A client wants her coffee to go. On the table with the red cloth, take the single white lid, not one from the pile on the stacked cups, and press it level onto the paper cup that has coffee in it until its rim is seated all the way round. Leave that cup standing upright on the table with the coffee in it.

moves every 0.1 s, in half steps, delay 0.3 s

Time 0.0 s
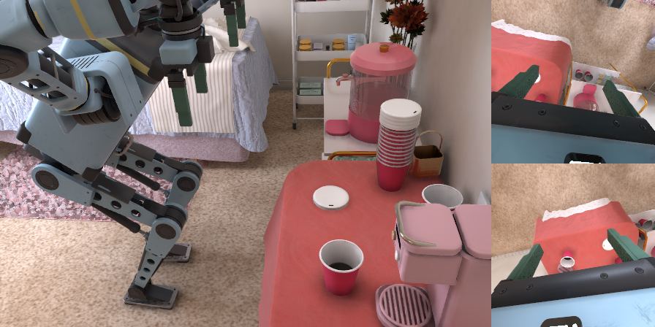C536 R471595419500600501515499599110e397557417 L491595506500600501514500599110e490570576

hold
R510508505500500498500
R525522512500500496500
R544538521500500494500
R560550530497500492500e541512485
R569560535497500490500e551514484
R577566536499500490500e556504496
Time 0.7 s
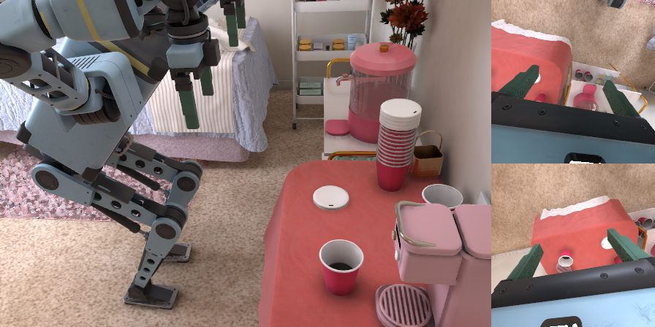C536 R477599422503600500515499599110e400557417 L491595506500600501514500599110e490570576

R577566538499500490500e562506497
R579568540499500488500e566512497
R581570542499498488500e570512501
R581568542499498488500e574518502
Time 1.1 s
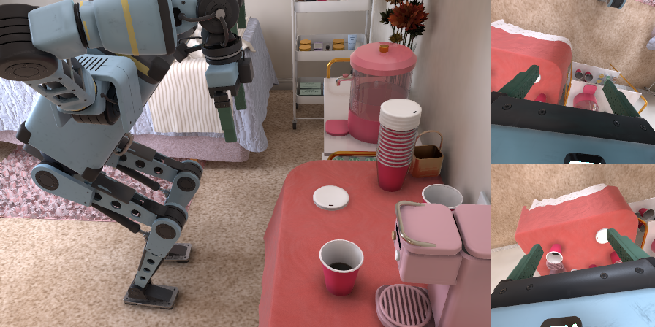C536 R493613429509600498515500599110e413558415 L491595506500600501514500599110e490570576

R579568542499500488500e576530498
R579568540499500488500e578536500
R579568540499500488500e578540502
R579570542499500488500e580552502
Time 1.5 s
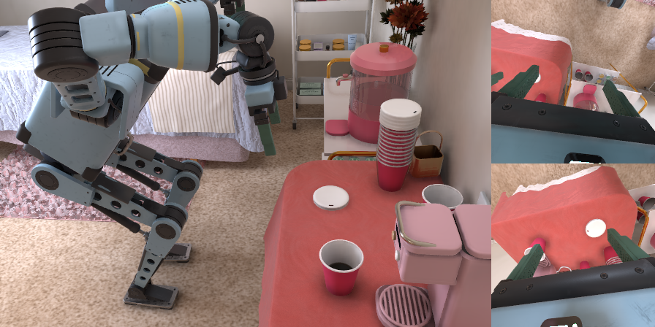C536 R510628438517598497514500599110e429563415 L491595506500600501514500599110e490570576

R575572538499500488500e574558502
R571578535499500490500e571560507
R561584532499500490500e565566505
R550588526499500490500e553562506
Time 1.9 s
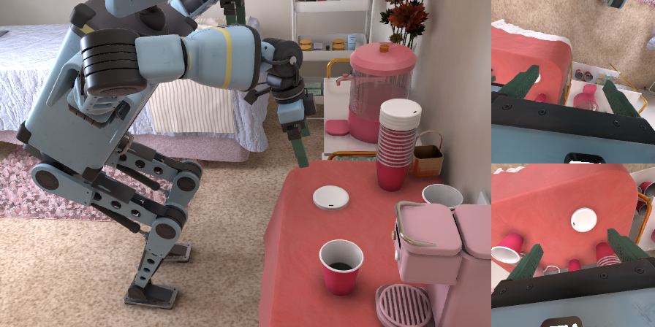C536 R527643447525597496515500599110e447573416 L491595506500600501514500599110e490570576

R535582517e540560503
R523572510e530556500
R512554505502500498500
R504538504
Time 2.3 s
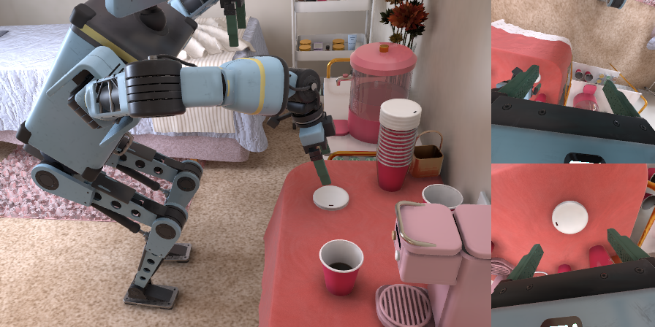C536 R538661452529595495515501599110e459586418 L491595506500600501514500599110e490570576

R500520500
R500508500
hold
hold
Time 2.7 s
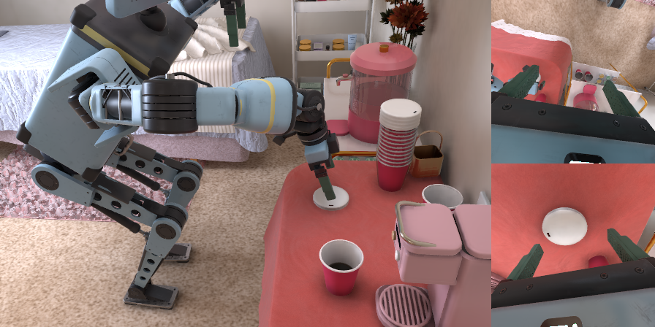C536 R539670453530595496515500599110e462592418 L491595506500600500514500599110e490570576

R501508490
R503518482
R503530482
R503532488
R502528494
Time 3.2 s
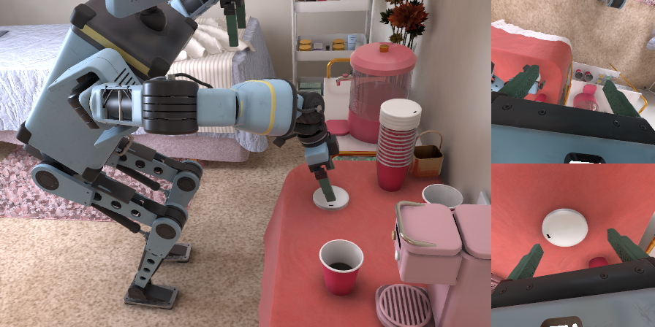C536 R539670452530595496515500599110e462592418 L491595506500600500514500599110e490570576

R500520500498498498500
hold
R498504500500500500500
hold
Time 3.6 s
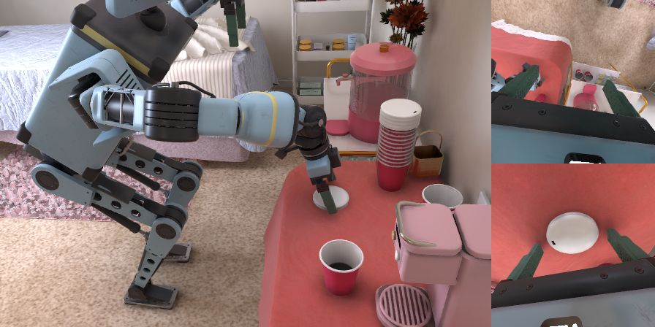C536 R540677449530595496515500599110e462596417 L491595506500600501514500599110e490570576

R500500500
R500500500500500500460
R500500500500500500460
R500500500500500500460
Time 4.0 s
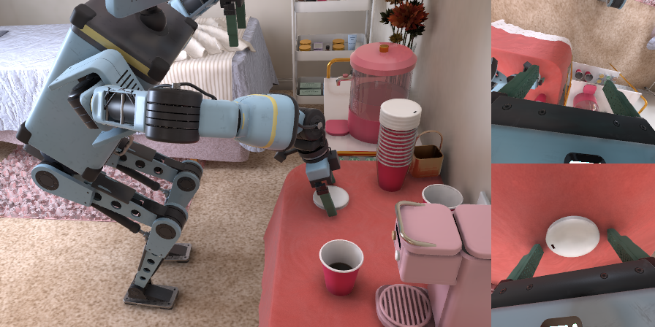C536 R540678449531595495514500599110e462596417 L491595506500600501514500599110e490570576

R500500500500500500460
R500500500500500500490
R500500500500500500490
R500496500500500500490
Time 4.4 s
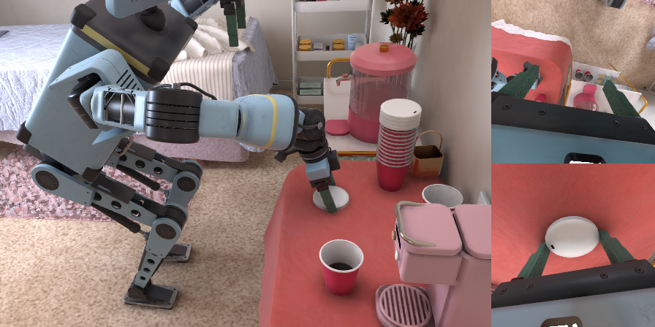C536 R540678449531595495514500599085e462596417 L491595506500600501514500599110e490570576

R500484500
R500468500
R500446498
R500430494
R499418484
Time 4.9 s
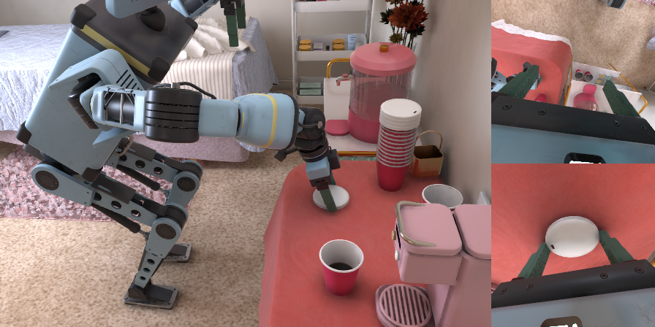C536 R540676449531595495514500599085e462594417 L491595506500600501514500599110e490570576

R498414470
R496420452
R495434434
R494450418
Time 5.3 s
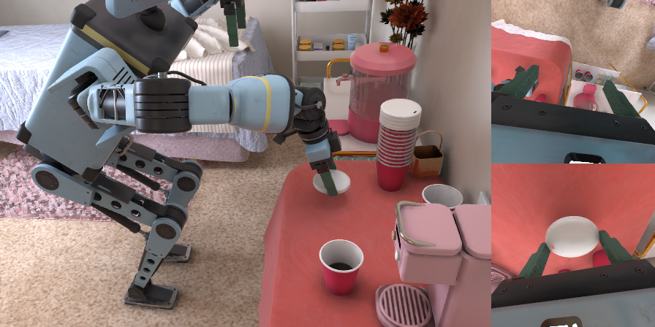C536 R539660447531595495514500599085e456587415 L491595506500600500514500599110e490570576

R491468410
R491486406e470518472
R493496404e472522474
R493502402e476522478
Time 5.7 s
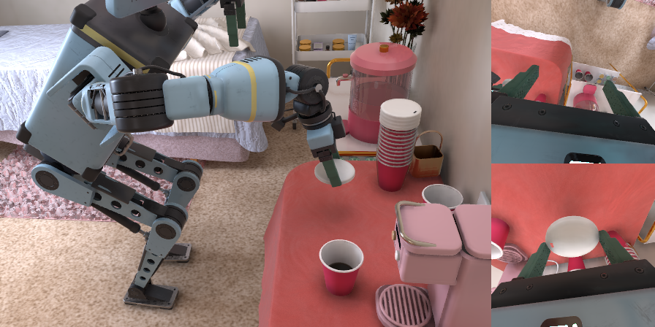C536 R538648434531595496514500599085e450586411 L491595506500600500514500599110e490570576

R491502404
R491500408
R493500412
R494502424
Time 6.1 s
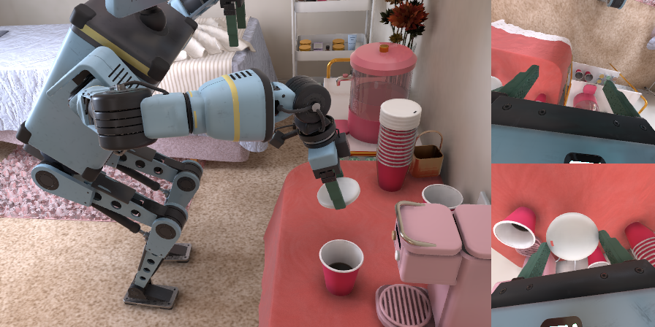C536 R536646411531595496514500599085e443591405 L491595506500600500514500599110e490570576

R493502440
R497500456
R498500472
R499500488
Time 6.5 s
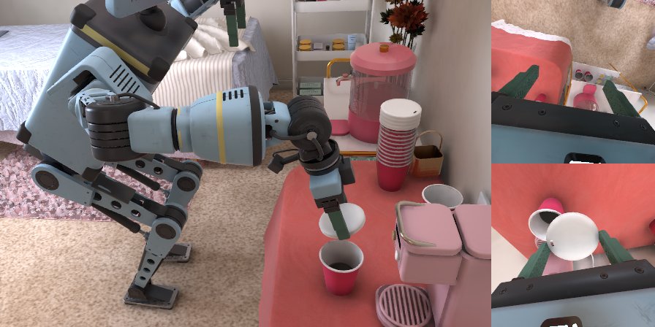C536 R534647393530595496514500599085e442593403 L491595506500600500514500599110e490570576

R500500496
hold
hold
R500504498500500506500
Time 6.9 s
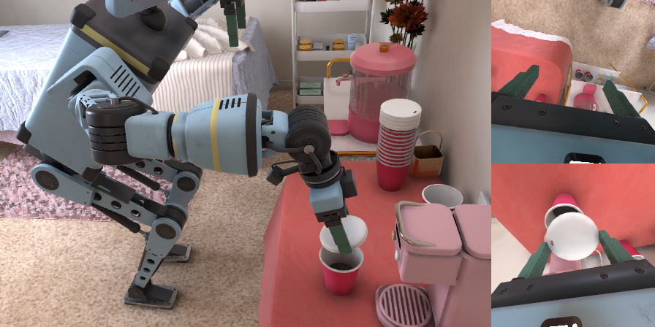C536 R533646388531595495514500599085e442594403 L491595506500600500514500599110e490570576

R500508496501500514500
R500512496502500520500
R500514494504500524500
R500514494504500526500
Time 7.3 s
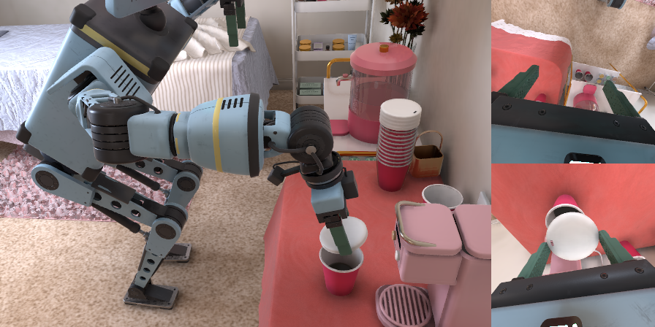C536 R533647387526597496514500599085e445594405 L491595506500600501514500599110e490570576

R500514494504500526500
R498510496502500520500
R500508498501500514500
hold
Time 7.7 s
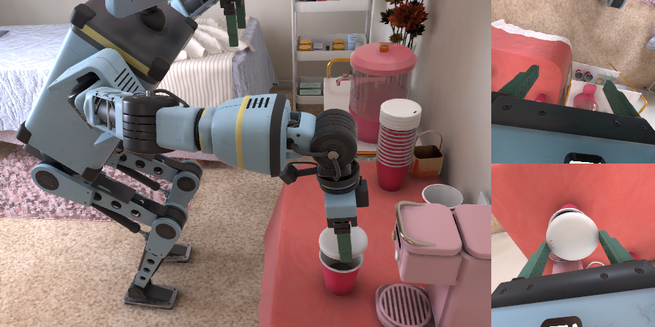C536 R533650386507600499514500599085e457596413 L491595506500600501514500599110e490570576

R500502500
hold
hold
R500518496
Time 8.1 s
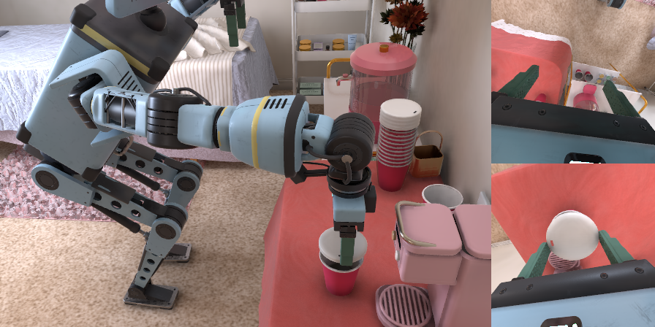C536 R533651385501600500514500599085e462598417 L491595506500600501514500599110e490570576

R498534494
R498532496
R500520498
hold
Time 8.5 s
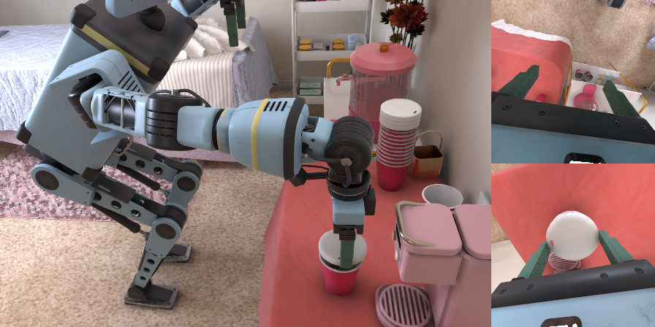C536 R533655385501600500514500599085e462599416 L491595506500600500514500599110e490570576

hold
R500500500
hold
hold
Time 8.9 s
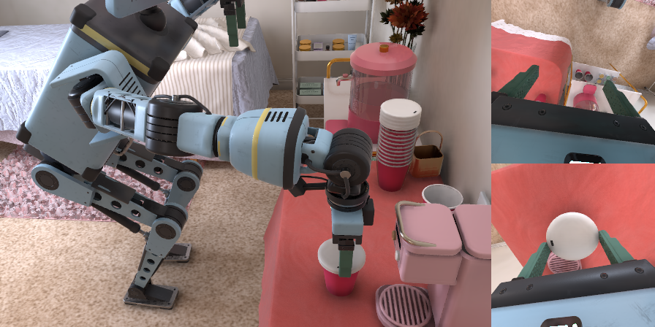C536 R533657385501600499514500599085e462601415 L491595506500600500514500599110e490570576

R500506500
R498512500
R498516500
R498520500
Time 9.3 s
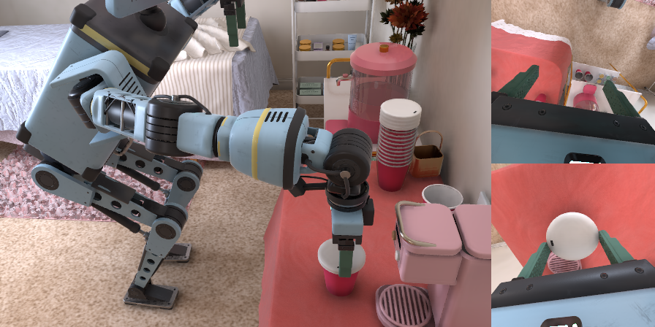C536 R533657385501600499514500599085e462601415 L491595506500600501514500599110e490570576

R498524500
R496526500
R496528500
R496530500
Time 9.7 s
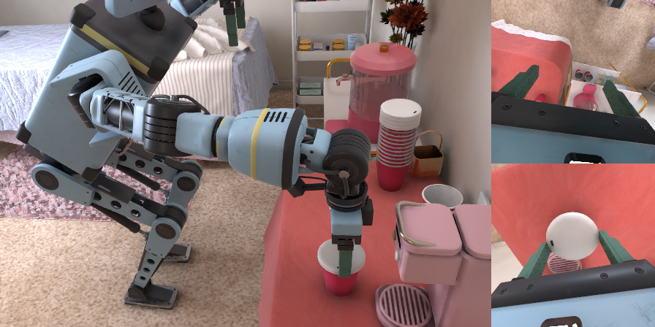C536 R533658385502600499514501599085e461601415 L490595506500600500514500599110e490570576

hold
hold
hold
R500506498502500502500
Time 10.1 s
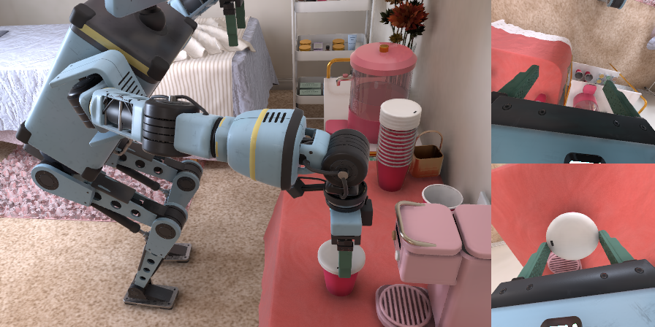C536 R533658385503600499514501599085e461601414 L490595506500600500514500599110e490570576

R498508500502500504500
R498504500
R498502500500500502526
R500500500
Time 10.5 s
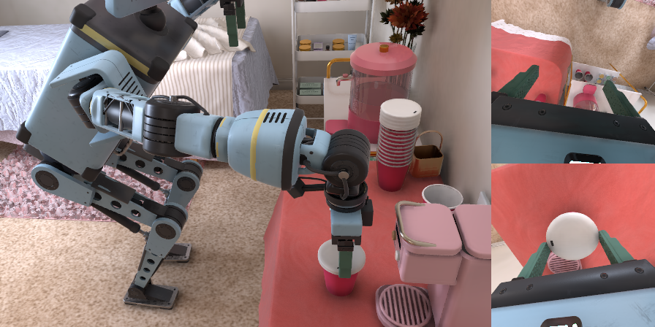C536 R533658384502600499515500599085e461601415 L491595506500600500514500599110e490570576

hold
hold
R500496500
R498480500
